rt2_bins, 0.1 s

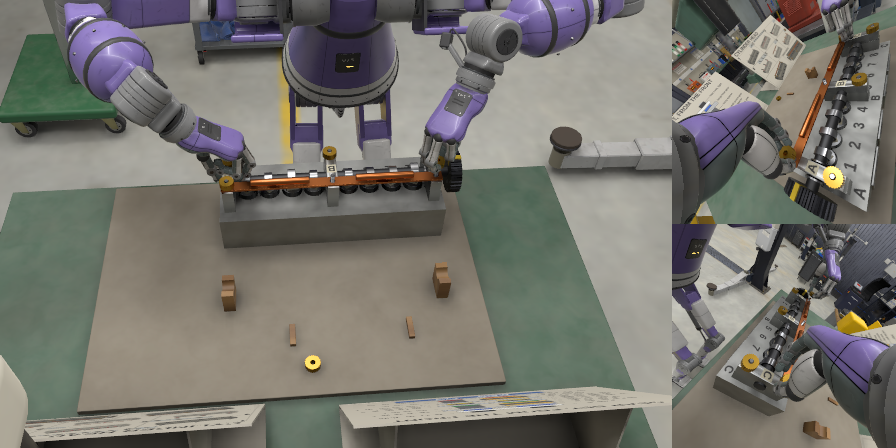R 410 -249 156, -3 0 -100, 1 100 0, 19, tips 15 31 125, 24 61 126, 13 69 128, -10 41 62. L 419 123 179, 1 0 -100, -76 65 -1, 18, tips 15 -30 124, 23 -63 125, 6 -63 125, -10 -42 56. Base. Camera 1261 -134 1001, -65 6 -76, 8 100 1

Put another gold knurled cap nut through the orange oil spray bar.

0 128 128 128 128 128 128 242 129 130 128 128 128 128 128 127 127 128 128 128 126 128 129 128 127 128 245 128 128 128 128 128 128 128 128 128 128 128 128 128 128 128
